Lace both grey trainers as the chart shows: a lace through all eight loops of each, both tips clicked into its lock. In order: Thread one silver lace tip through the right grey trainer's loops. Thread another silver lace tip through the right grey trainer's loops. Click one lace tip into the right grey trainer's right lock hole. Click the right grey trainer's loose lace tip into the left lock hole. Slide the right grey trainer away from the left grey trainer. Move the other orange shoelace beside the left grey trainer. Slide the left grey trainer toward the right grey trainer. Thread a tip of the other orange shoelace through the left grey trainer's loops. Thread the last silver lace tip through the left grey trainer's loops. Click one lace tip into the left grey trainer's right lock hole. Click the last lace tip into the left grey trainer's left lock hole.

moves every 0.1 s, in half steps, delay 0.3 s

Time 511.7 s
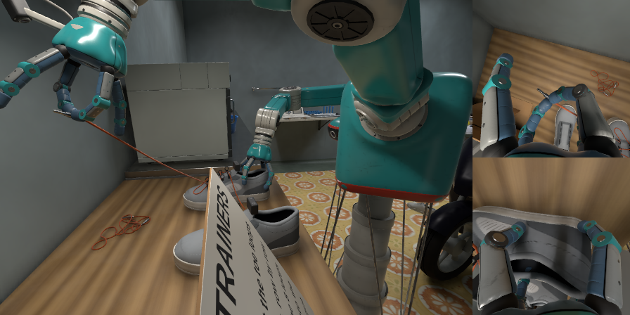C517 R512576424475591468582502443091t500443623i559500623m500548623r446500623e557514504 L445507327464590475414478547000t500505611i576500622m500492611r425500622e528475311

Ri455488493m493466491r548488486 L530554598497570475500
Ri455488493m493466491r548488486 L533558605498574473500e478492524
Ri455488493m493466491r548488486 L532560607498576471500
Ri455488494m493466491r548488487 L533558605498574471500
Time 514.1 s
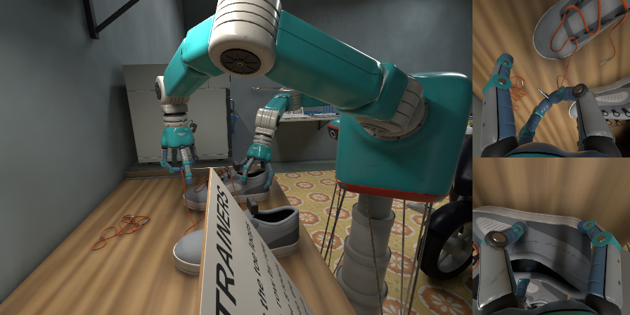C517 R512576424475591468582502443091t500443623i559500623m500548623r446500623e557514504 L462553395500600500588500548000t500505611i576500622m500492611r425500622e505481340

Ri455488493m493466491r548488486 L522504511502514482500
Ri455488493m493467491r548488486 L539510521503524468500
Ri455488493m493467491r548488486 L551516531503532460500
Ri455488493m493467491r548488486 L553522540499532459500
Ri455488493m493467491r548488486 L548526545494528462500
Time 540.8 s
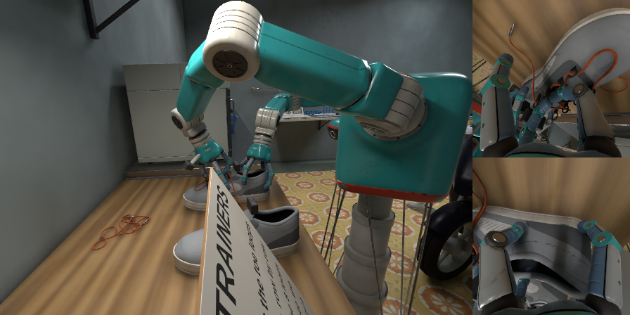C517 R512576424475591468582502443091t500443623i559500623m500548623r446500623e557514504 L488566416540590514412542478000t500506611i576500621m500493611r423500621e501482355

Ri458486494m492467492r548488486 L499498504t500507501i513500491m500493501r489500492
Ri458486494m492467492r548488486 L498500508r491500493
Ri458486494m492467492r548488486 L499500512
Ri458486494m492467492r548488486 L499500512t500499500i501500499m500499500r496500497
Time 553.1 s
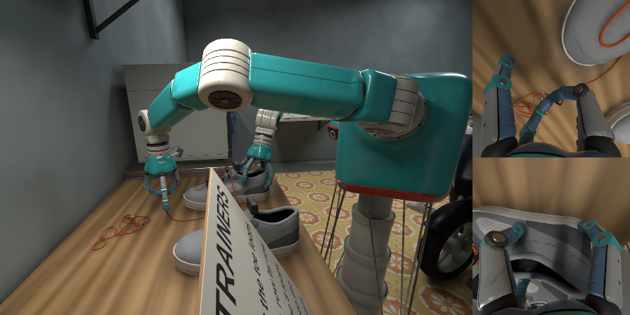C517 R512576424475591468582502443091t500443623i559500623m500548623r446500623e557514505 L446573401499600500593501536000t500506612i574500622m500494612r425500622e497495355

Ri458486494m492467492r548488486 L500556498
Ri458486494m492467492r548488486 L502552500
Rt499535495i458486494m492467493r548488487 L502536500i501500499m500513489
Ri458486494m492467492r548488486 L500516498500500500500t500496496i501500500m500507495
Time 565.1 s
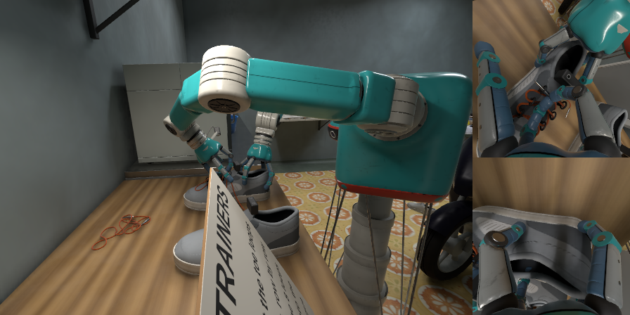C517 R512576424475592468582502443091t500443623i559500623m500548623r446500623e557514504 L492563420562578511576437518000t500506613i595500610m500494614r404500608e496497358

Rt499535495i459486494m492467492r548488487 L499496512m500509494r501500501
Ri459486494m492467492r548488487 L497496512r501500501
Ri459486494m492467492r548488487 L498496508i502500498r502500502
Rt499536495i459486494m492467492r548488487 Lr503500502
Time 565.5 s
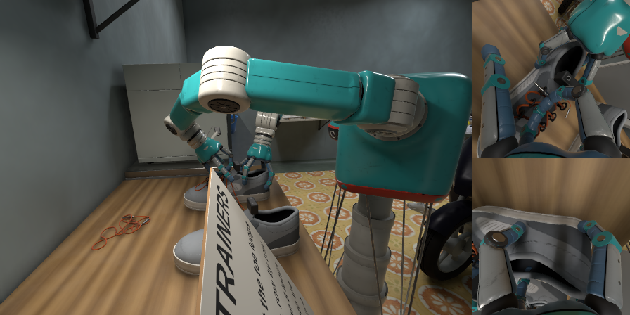C517 R512576424475591468582502443091t500443623i559500623m500548623r446500623e557514505 L492563421562578511576437518000t500505613i590500614m500494613r408500612e496497359

Ri459486494m492467492r548488487 Li502500499r503500502
Ri459486494m492467492r548488487 L500498500t500493495r503500502
Rt499535495i459486494m492467492r548488487 Lt500492494i501500499m500510492r503500502
Ri459486494m492467492r548488487 Lm500511492r503500502
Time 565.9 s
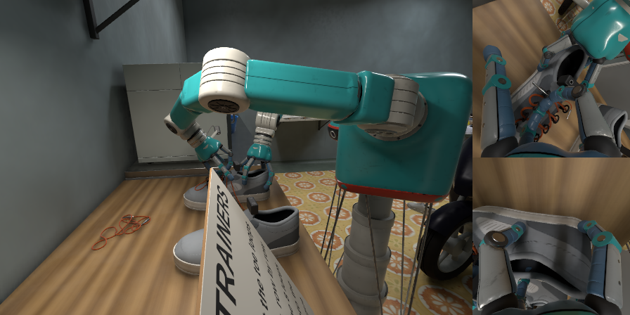C517 R512576424475591468582502443091t500443623i559500623m500548623r446500623e557514505 L491563423562578511576437518000t500505613i589500615m500494613r410500614e496497360

Ri459486494m492467492r548488487 Li498500502m500512491r504500502
Rt500536495i459486494m492467492r548488487 L502498500498500500500t500493494m500510492r502500501
Ri459486494m492467492r548488487 L504498499496498499500t500499496i502500499m500504495r496500498
Rt499535495i459486494m492467492r548488487 L501494496498496500500t500505498i506500495m500496498r492500495
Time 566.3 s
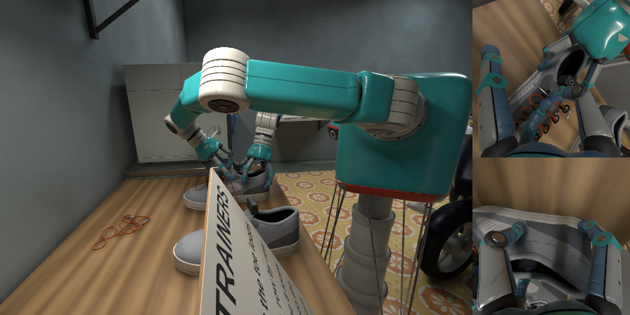C517 R512576424475591468582502443091t500443623i559500623m500548623r446500623e557514505 L491563423562578511576437518000t500505613i590500614m500494613r413500616e496497360

Ri459486494m492467492r549488487 L493486494506496501500t500508499i505500496m500493499r491500493
Rt500536495i459486494m492467492r549488487 L489482504501500506500t500508500m500492500
Ri459486494m492467492r548488487 L491488525483502511500t500504500i503500497m500495500r497500497
Rt499535495i459486494m492467492r548488486 L494496536472502515500i503500497m500498500r498500498
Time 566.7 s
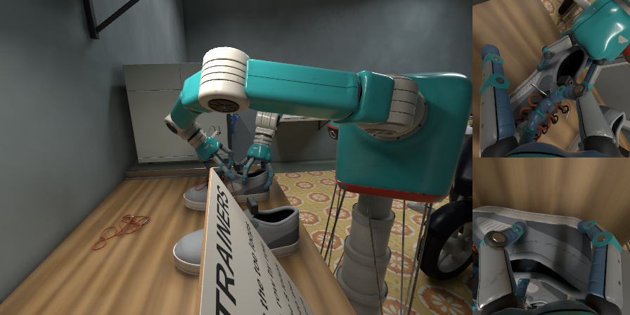C517 R512576424475591468582502443091t500443623i559500623m500548623r446500623e557514505 L492563423562578511575437520000t500507611i591500613m500493611r410500614e496497360

Ri459486494m492467492r548488486 L503504523471502518500r498500498
Rt500536494i459486494m492466492r549488486 L509510506475504521500i502500498e508472537
Rt499536495i459486494m492466492r548488487 L511510498479506522500
Rt499535495i459486494m492467492r548488486 L508506500484504517500r496500497
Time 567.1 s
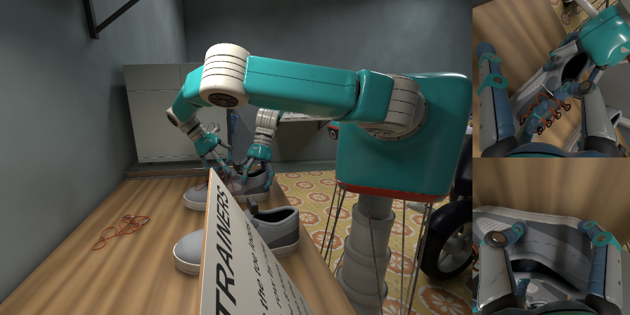C517 R512576424475591468582502443091t500443623i559500623m500548623r446500623e557514505 L489561427555583501580446526014t500514611i594500611m500487611r409500613e497494369

Ri459486494m492467492r548488487 L506502499492502509500i502500498
Rt500536494i459486494m492467492r549488486
Rt499536495i459486494m492467492r549488487 Lr497500497
Rt499535495i459486494m492467492r548488486 Li502500498r497500497
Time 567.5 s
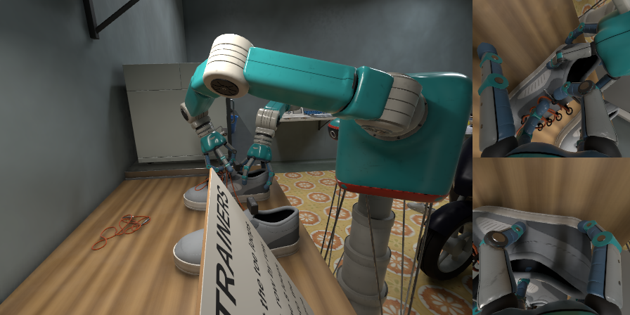C517 R512576424475591468582502443091t500443623i559500623m500548623r446500623e557514504 L491563427543589488587462530014t500514611i593500611m500487611r409500613e498490373

Ri459486494m492466492r549488486 Lr497500497
Ri459486494m492466492r549488487 Li502500498
Ri459486494m492467492r548488487 Li502500498m500501501
Rt499536495i459486494m492467492r548488487
Ri459486494m492467492r549488487 L502500500
Ri459486494m492467492r549488487 Li504500497
Rt499535495i459486494m492467492r549488486
Ri459486494m492467492r549488486
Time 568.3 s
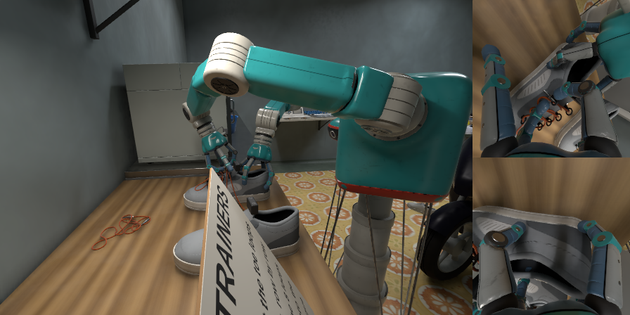C517 R512576424475591468582502443091t500443623i559500623m500548623r446500623e557514504 L491563427543589488588462530013t500514611i590500614m500487612r407500611e498489373

Ri459486494m492467492r548488487 Li503500497m500499499
Ri459486494m492467492r548488487 Li503500497
Ri459486494m492467492r548488487 L501496496i503500497
Rt500536495i459486494m492467492r549488487 Lt500497500i503500497m500503500
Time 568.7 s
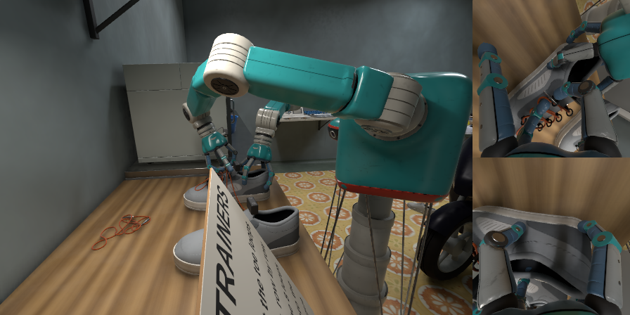C517 R512576424475591468582502443091t500443623i559500623m500548623r446500623e557514504 L491564427543589488588462530013t500514611i594500611m500487612r407500611e498490373

Ri459486494m492467492r549488486 Lt500495500m500504500
Ri459486494m492467492r549488487 L500496498t500495500m500504500
Rt499535495i459486494m492466492r549488486 Lt500495500m500505500
Ri459486494m492466492r549488486 Lt500495500m500505500
Ri459486494m492467492r549488487 Lt500495500m500506499
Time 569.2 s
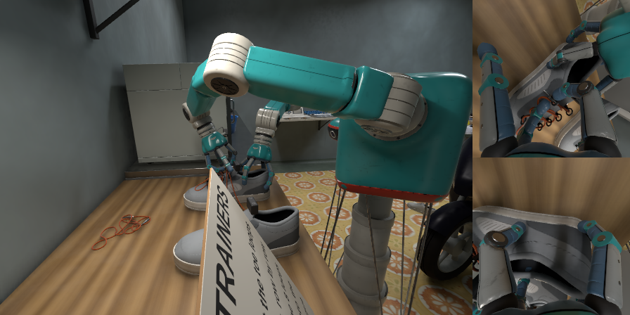C517 R512576424475591468582502443091t500443623i559500623m500548623r446500623e557514504 L491564427543589488588462530009t500511611i593500612m500488611r407500611e498490373

Rt500536495i459486494m492467492r548488487 Lt500501500m500506499
Ri459486494m492467492r549488487 Lt500496496i503500497m500507495r498500498
Ri459486494m492466492r549488487 Lt500492493i501500499m500511490r500500499
Rt499535495i459486494m492466492r549488486 Lt500493494i501500500m500508492r501500500
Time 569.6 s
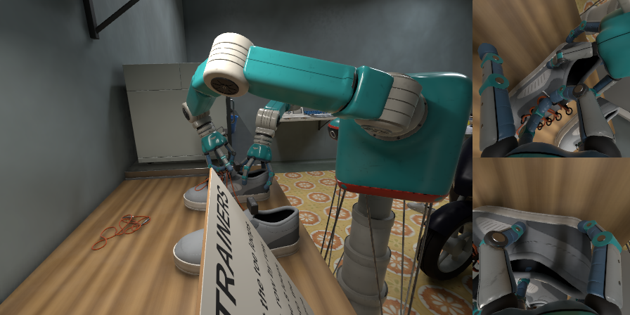C517 R512576424475592468582502443091t500443623i559500623m500548623r446500623e557514504 L491563427543589488588462530000t500506612i593500612m500492612r407500611e498489373

Ri459486494m492467492r549488486 Lt500491494i500500499m500510492
Rt500536495i459486494m492467492r549488487 Li499500500m500511491r499500499
Ri459486494m492467492r549488487 L499500506t500491494i497500502m500512491r499500499
Ri459486494m492467492r549488487 L497500514t500491493i497500503m500513490
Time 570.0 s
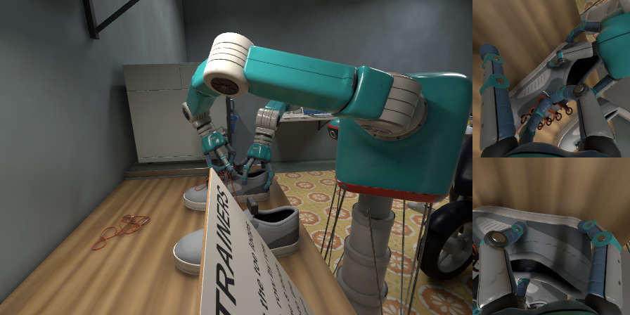C517 R512576424475592468582502443091t500443623i559500623m500548623r446500623e557514504 L491563427543589488588462530000t500507611i592500613m500493612r409500613e498489373

Ri459486494m492467492r548488487 L496498518502500502500t500490492i497500502m500514489
Rt499535495i459486494m492467492r548488487 L495492522505500505500i496500503m500515488r498500498
Ri459486494m492467492r549488486 L494480527510502512500t500489491i498500502m500516487r498500499
Ri459486494m492467492r548488487 L492468537517502518500t500490492i495500503m500515488r499500500
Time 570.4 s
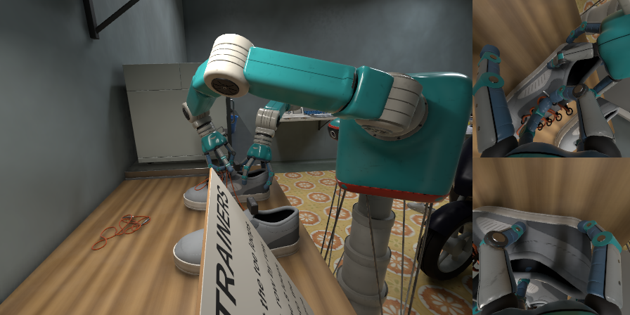C517 R512576424475591468582502442091t500443623i559500623m500548623r447500623e557514505 L491563428543589487587462530000t500506612i590500614m500493612r412500615e498490374

Ri459486494m492467492r548488487 L489458549526502520500m500514488r501500500
Rt500536495i459486494m492467492r548488487 L488452555534500524500
Ri459486494m492467492r548488487 L490442557542496532500i495500502r502500501
Rt499535495i459486494m492467492r548488487 L491430553546492543500t500490491i495500503m500516487e520440453
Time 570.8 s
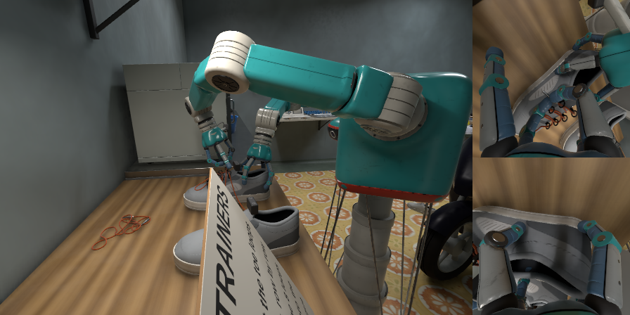C517 R512576424475591468582502442091t500443623i559500623m500548623r446500623e557514505 L489560434536593493591467527000t500506612i586500616m500492612r412500616e499487376

Ri459486494m492467492r549488487 L494416540547486557500i494500503m500515487
Ri459486494m492467492r548488487 L498408526547480567500t500491492m500514488
Rt500536495i459486494m492467492r548488487 L502404519543478565500
Ri459486494m493467492r548488487 L504404517539478557500
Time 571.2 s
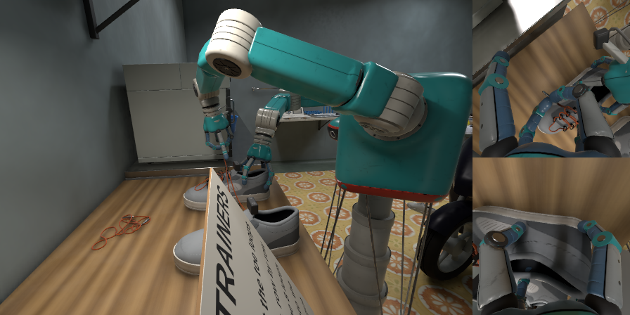C517 R512576424475591468582502443091t500443623i559500623m500548623r446500623e557514505 L485547448507596526597487523000t500506612i579500620m500492612r419500620e504474366

Ri459486494m493467492r548488487 L504400519533480546500t500490491m500516487
Ri459486494m493467492r548488487 L502394521530484533500t500491492m500514488e541454488
Rt499518500i477494500m497482498r528495497 L494402517524482520500e530468494
Rt500501500i500500501m500500501r500500501 L491424512519474506500e521476507
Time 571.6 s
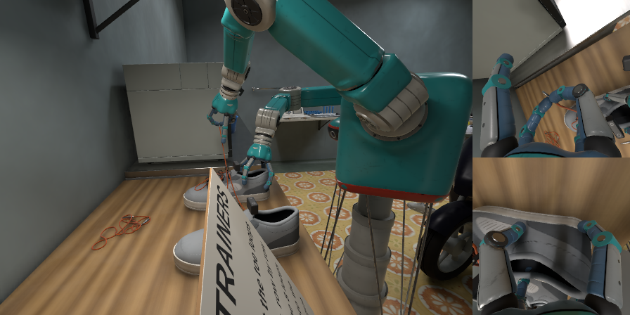C517 R512576424475591468582502442091t500443623i559500623m500548623r446500623e557514505 L484529452464580548591518537000t500506612i576500622m500492612r419500620e513459360

Rt500499500i501500500m500501500r499500500 L485466505513456488500e511486527
Rt500498500i502500500m500502500r498500500 L477518493507436467500e500498549
Rt500497500i503500500m500503500r497500500 L470560485506422452500e487514563
Rt500494500i507500500m500512500r493500500 L465582480504412444500e475528568
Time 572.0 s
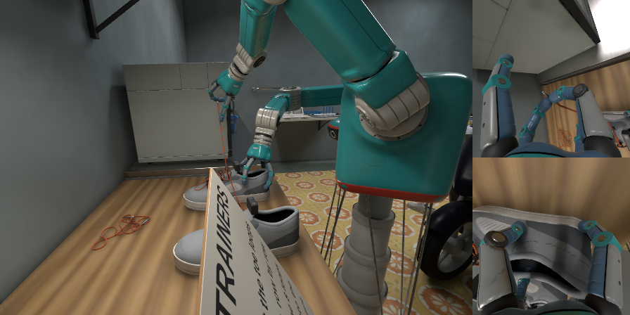C517 R512576424475591468582502443095t500441622i560500623m500549624r445500623e557514505 L483508456444563553579522557000t500506612i576500622m500492612r419500620e521450361

R502490502t500489500i511500500m500522499r484500499 L464590476503408437500e465544566
R507476508t500492500m500516499r485500499 L464590476505408438500
R515450516t500497500i503500500m500508499r494500499 L464588476505408440500t500490492m500516487
R522424523i497500500r501500500 L464588476504410442500
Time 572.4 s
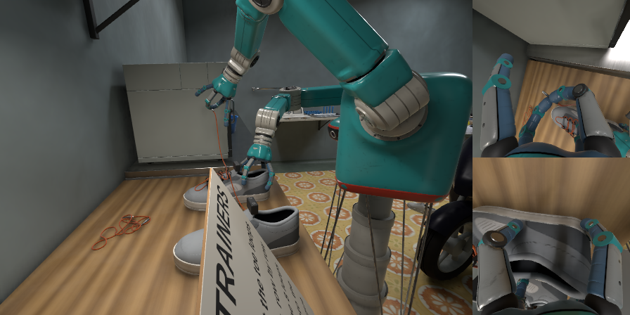C517 R512577424475591468582502442103t500437622i564500623m500554624r441500623e557515505 L477520452446580526544500590000t500506611i576500622m500492612r419500620e518453371

R529412535t500498501i500500501m500504500r500500501 L460586477505418448500t500489490m500518483
R537416545503500497500i502500500e519440547 L452584477504430462500t500487489m500521480
R547424559508502493500i502500500m500502500e525442554 L441582477503442476500t500486487m500523477
R556436571510506492500e533452564 L435578478502454490500t500489491i498500501m500519483r497500498
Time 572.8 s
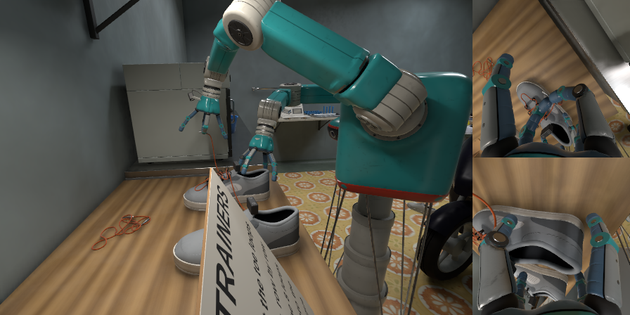C517 R515567427475591467582502442126t500430623i571500623m500569623r429500623e558509510 L470540447479598502474493596000t500505611i576500622m500492612r419500620e508469382

R560446580510506490500e539460568 L438572474500466498500t500492493m500515487
R564452583510506490500e543462565 L449574469500476502500t500491493i499500500m500517486
R562452583510506490500e548460561 L466560468502488502500m500516486
R562452581510508490500 L484542472502496502500t500492494m500515487r496500498
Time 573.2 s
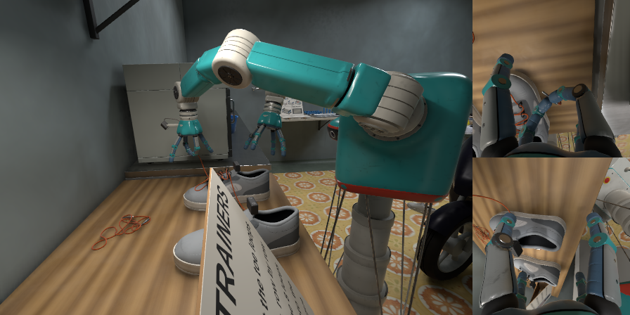C517 R524551440478593472580501441126t500427623i573500623m500573623r427500623e564497521 L458558442500600500434500575000t500505611i575500622m500492613r419500620e502487388

R562452581513508488500 L496524481500498502500i501500500
R560454580513506488500
R560454582511506488500
R562452585511506488500 L500496500
